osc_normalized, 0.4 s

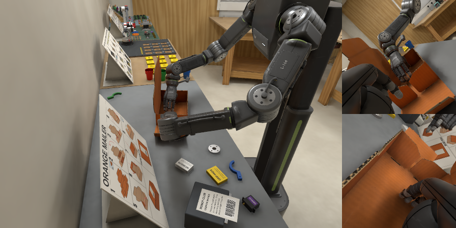R 497 -21 814, 1 1 -100, 16 99 1, 81, tips 12 -11 103, 18 89 104, 4 90 105, -11 90 102, -23 85 87. L 498 252 899, 1 -40 -92, -1 92 -40, 19, tips 13 -17 104, 13 -61 105, 5 -37 62, -8 -34 55, -18 -33 50. Base. Camera 496 975 1463, 1 -82 -57, -100 -1 -1

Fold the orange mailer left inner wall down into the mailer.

[0.000, 0.000, 0.000, 0.000, 0.000, 0.000, -1.00, 0.000, 0.000, 0.000, 0.000, 0.000, 0.000, 0.000, 0.000, 0.000, 0.000, 0.000, 0.000, 0.000, 0.000, 0.000, -0.004, -0.049, -0.216, 0.000, 0.000, 0.000, 0.90, 0.003, -0.037, -0.005, 0.003, 0.039, -0.005, 0.000, 0.000, -0.006, 0.000, 0.000, -0.006, -0.001, 0.000, -0.007, 0.000, 0.000, 0.000]
